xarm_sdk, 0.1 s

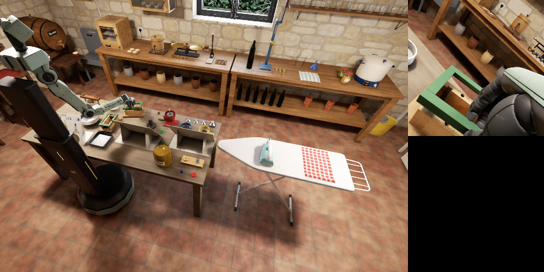R 609 -182 124, 10 2 -99, 95 31 10, 11, tips 20 40 148, 30 70 150, 8 69 150, -14 51 67. Base. Camera -851 -1315 1447, 68 15 -72, 24 -97 3
arm.set_servo_cartesian([609.2, -182.2, 124.1, 174.0, 0.5, 108.0])
arm.set_gripper_position(78)
arm.move_thumb(19.6, 40.0, 148.4)
arm.move_index(30.1, 69.7, 150.2)
arm.move_middle(8.1, 69.5, 149.9)
arm.move_ring(-13.5, 51.4, 67.4)
base.move(0.0, 0.0, 0.0)

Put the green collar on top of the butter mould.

arm.set_servo_cartesian([608.4, -182.4, 117.0, 173.7, 0.6, 107.9])
arm.set_gripper_position(0)
arm.move_thumb(21.8, 61.6, 140.6)
arm.move_index(28.6, 57.9, 146.3)
arm.move_middle(6.8, 58.1, 145.0)
arm.move_ring(-13.5, 50.6, 68.0)
